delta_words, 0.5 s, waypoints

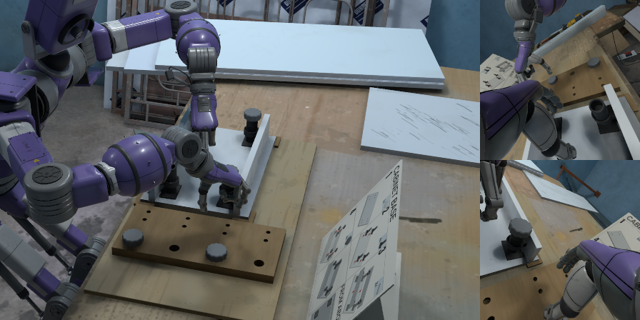R 4 1035 1391, 0 100 0, 92 0 39, 68, tips 15 5 124, 24 88 126, 7 88 125, -10 40 66. L -58 1015 1594, 0 100 0, -15 0 99, 68, tips 15 -5 125, 23 -88 125, 6 -88 125, -10 -40 66. Base. Camera 1941, 3 55 84, 100 -5 0

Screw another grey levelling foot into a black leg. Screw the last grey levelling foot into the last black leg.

R left 8 down 43 near 73 ccw 27 open 1t500500500i500500500m500501500r500500500 L left 98 down 32 near 162 cw 1 open 1t500500500i500500500m500500500r500500500 B500500500
